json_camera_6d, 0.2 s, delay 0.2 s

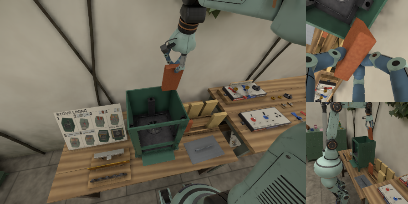R 93 -155 496, -8 49 87, -18 -86 47, 17, tips 0 -26 147, 8 9 143, -8 8 143. Base. Head -10 49. Camera 875, 0 -65 -76
{"arm": {"position": [0.093, -0.155, 0.496], "rotation": [-0.980, 0.115, -0.161, -0.179, -0.862, 0.475], "gripper": 0.017, "thumb": [0.000, -0.026, 0.147], "index": [0.008, 0.009, 0.143], "middle": [-0.008, 0.008, 0.143]}, "base": [0.000, 0.000, 0.000], "head": [-0.182, 0.858]}

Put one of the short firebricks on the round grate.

{"arm": {"position": [0.065, -0.103, 0.560], "rotation": [-0.979, 0.112, -0.168, -0.179, -0.864, 0.471], "gripper": 0.002, "thumb": [0.000, 0.006, 0.129], "index": [0.007, -0.012, 0.136], "middle": [-0.007, -0.012, 0.136]}, "base": [0.000, 0.000, 0.000], "head": [-0.185, 0.857]}
